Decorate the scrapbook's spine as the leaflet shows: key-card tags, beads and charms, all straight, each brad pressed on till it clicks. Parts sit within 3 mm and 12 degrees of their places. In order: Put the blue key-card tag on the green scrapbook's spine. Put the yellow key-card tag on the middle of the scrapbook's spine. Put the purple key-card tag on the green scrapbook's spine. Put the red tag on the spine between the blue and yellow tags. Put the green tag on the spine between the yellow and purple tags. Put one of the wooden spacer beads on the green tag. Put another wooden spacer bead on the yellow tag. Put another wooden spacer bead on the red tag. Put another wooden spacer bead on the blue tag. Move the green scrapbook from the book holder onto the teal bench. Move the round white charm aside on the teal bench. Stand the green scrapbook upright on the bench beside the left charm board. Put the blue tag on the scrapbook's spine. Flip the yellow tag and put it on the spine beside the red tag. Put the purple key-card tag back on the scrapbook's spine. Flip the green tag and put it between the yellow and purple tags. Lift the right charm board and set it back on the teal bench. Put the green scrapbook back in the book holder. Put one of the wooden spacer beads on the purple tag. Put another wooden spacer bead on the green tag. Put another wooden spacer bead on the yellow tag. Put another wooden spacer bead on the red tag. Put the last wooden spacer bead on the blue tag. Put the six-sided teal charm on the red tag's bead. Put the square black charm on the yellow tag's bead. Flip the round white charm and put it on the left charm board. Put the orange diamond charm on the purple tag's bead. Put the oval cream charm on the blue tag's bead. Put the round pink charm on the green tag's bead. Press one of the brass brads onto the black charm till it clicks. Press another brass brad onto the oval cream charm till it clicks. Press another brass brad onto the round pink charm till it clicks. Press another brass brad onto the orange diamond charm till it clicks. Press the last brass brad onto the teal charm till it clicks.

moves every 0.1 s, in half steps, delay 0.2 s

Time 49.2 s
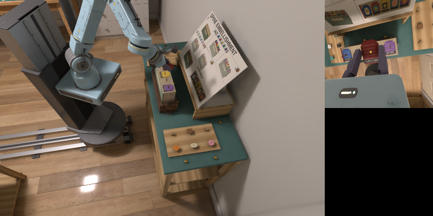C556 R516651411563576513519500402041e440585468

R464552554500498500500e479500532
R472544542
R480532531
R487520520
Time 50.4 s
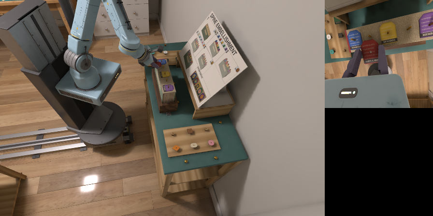C556 R503667430563577513520501402041e432586481

Re536540541
Re536540538
Re536542535
R501500501e533544533
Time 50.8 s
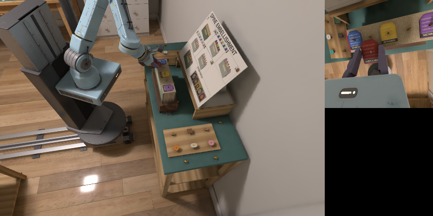C556 R503667430563577513520501402041e439594490

Re532546530
Re534544525
hold
hold
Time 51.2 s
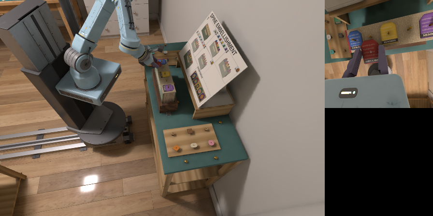C556 R503667430563577513520501402041e447604498

hold
R514500502e507510504
R529502507e512514505
R537502510
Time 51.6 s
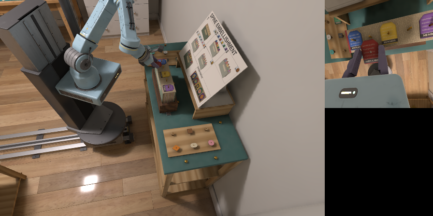C556 R504667430563577513520501402041e449607499

R536502508
R529506504
R516510504
R504512501
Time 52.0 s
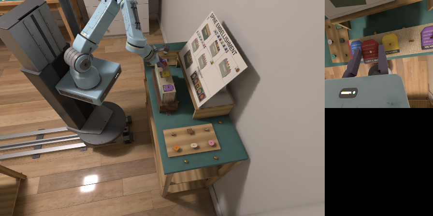C556 R511668432563577513520501402041e452610500

R500512500
R500514500
R500514500
R500516500
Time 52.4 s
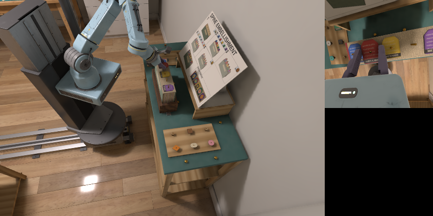C556 R513671432563577513520501402041e453611500

R500514500
R500510500
hold
hold
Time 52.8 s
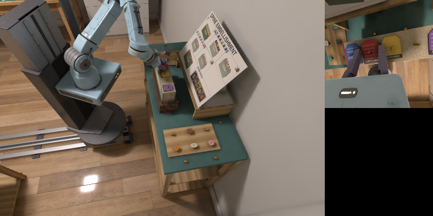C556 R513674432563577513520501402041e455612500

hold
R500500500500500500510
R500500500500500500507
hold
hold
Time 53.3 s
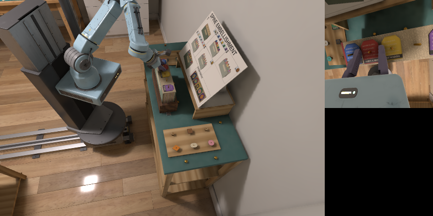C556 R513674432563577513520501402044e455612500

R500490497
R501472496500502500500
R506462511500508500500e478498521
R514462538500520500500
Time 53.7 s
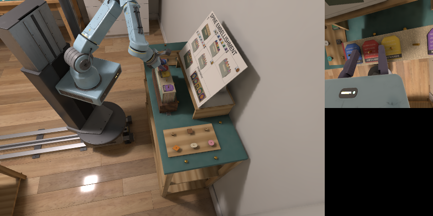C556 R513672432563577513519501402048e455612499

R520472561499530499500
R523484573499536499500
R523496573500536500516
R520498567500538500500e457560571
